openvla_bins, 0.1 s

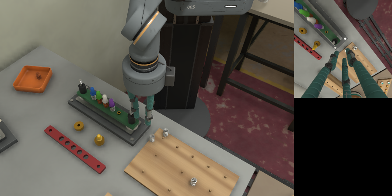R -6 47 752, 0 63 78, 59 -62 51, 31. Base. Camera 737, 0 -64 -77

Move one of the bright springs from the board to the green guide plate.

132 138 136 128 128 128 61 128 128 128
